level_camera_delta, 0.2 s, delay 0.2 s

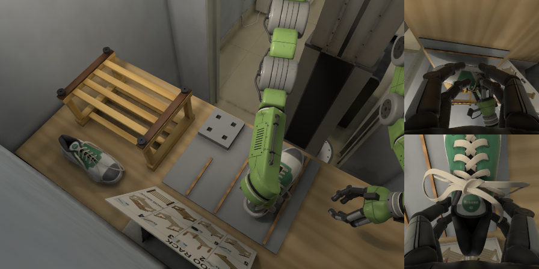R 154 918 286, 17 96 21, 77 0 -64, 69, tips 19 -40 147, 18 45 147, -18 43 147, -18 -43 146. L 363 848 235, -52 82 24, -41 0 -91, 23, tips 18 19 146, 18 -19 146, -18 -8 147, -18 31 147. Base. Camera 1024, -4 87 49, 100 4 0

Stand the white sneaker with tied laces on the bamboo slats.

R500497500501500499485t500532491i500454487m500455486r500545486 L500500500500500500499t500500500i500500500m500501499r500500500 B500500500
